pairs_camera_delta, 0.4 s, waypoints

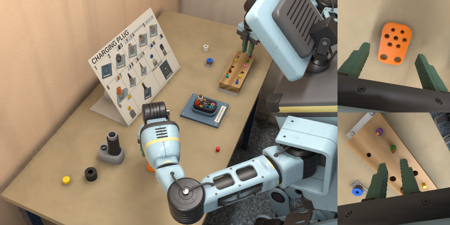R 343 -267 1657, 0 70 71, 64 55 -54, 22. L -44 148 1321, 0 70 72, -96 -19 18, 76. Base. Camera 1091, 0 -70 -71

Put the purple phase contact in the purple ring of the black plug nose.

R: position x=+32 y=-22 z=+41 rotation rx=+0.1 ry=+3.1 rz=+2.5 | L: position x=+0 y=+0 z=+0
